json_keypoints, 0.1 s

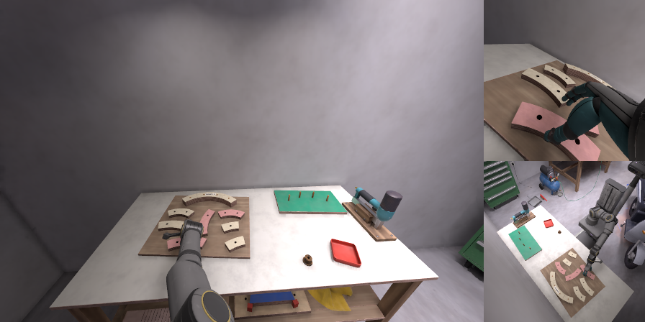R 549 374 61, 9 37 -92, 100 0 9, 62, tips 13 2 105, 18 76 106, 3 76 105. Base. Camera 31 153 671, 90 -6 -44, -7 -100 0
{"arm": {"points": [538.8, 329.6, 172.0, 508.7, 374.5, 57.4, 590.0, 374.2, 65.0], "thumb": [12.7, 2.1, 104.7], "index": [17.7, 76.4, 105.6], "middle": [3.5, 76.5, 105.3]}, "base": [0.0, 0.0, 0.000]}

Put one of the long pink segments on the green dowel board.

{"arm": {"points": [538.4, 326.5, 168.9, 507.7, 371.4, 54.3, 589.8, 371.0, 61.8], "thumb": [12.8, 1.7, 104.7], "index": [17.7, 77.0, 105.6]}, "base": [0.2, 0.1, -0.001]}
